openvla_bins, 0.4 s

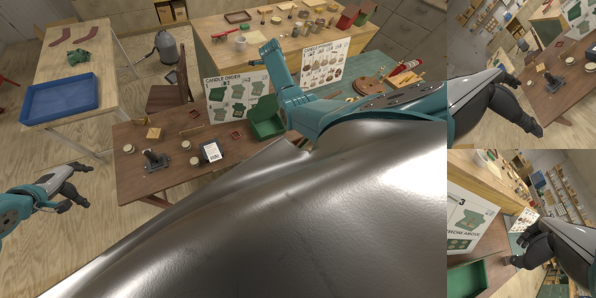R 269 -356 759, 28 47 84, 51 -82 28, 30, tips 15 24 125, 21 69 125, 4 69 125. L -426 115 474, 0 46 89, 33 84 -43, 96, tips 15 12 123, 21 -106 124, 4 -106 125. Base. Camera 878, 0 -46 -89

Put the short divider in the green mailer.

128 128 128 128 128 128 80 128 128 128 128 128 128 128 128 128 128 128 128 128 128 128 255 128 128 128 128 128 128 128 128 128 146 146 138
